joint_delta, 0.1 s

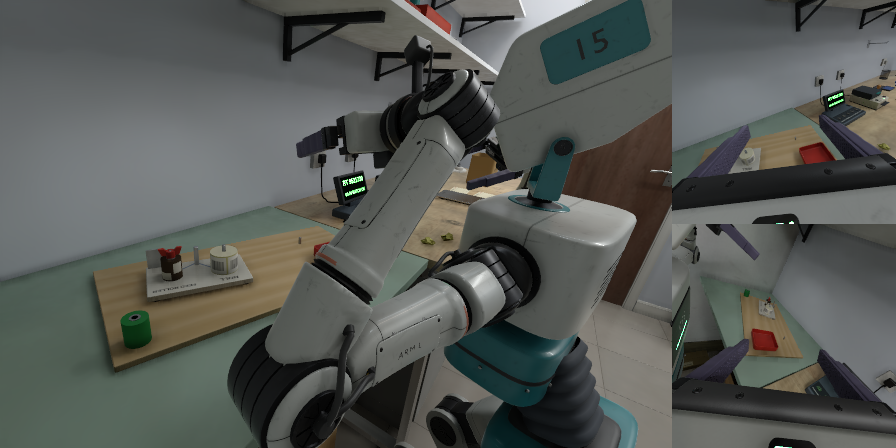R joints 59 50 13 141 -71 90 6, 310 -138 260, 51 79 -34, 85 -41 33, 128. L joints 40 85 46 137 -72 91 45, 312 292 326, 92 -26 -29, -25 -97 6, 128. Torso joints 206. Base. Camera -100 676 402, 68 -64 -36, -66 -75 9

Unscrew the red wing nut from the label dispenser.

R501500501500501500501500 L501500502500501501501500 B514500474
